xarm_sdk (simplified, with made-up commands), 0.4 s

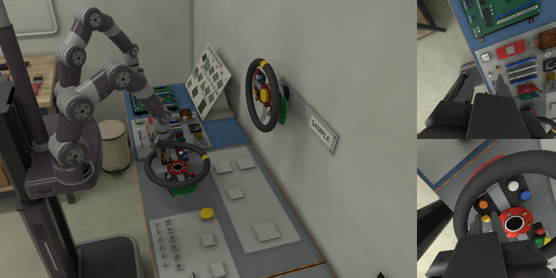R 397 -39 970, 0 1 -100, 92 -38 0, 24. L 333 393 1063, 1 0 -100, 87 -50 1, 46. Base. Camera 247 -1178 1951, 23 76 -61, 96 -28 2
right.set_servo_cartesian([396.5, -39.1, 970.2, -179.8, -0.6, 67.6])
right.set_gripper_position(221)
left.set_servo_cartesian([333.4, 392.8, 1062.6, 179.7, -0.3, 59.9])
left.set_gripper_position(418)
base.move(0.0, 0.0, 0.0)

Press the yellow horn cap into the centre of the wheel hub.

right.set_servo_cartesian([395.7, -38.9, 976.8, -179.9, -0.6, 67.6])
left.set_servo_cartesian([333.2, 392.8, 1062.6, 179.7, -0.4, 59.9])
base.move(0.2, -0.1, 0.0)
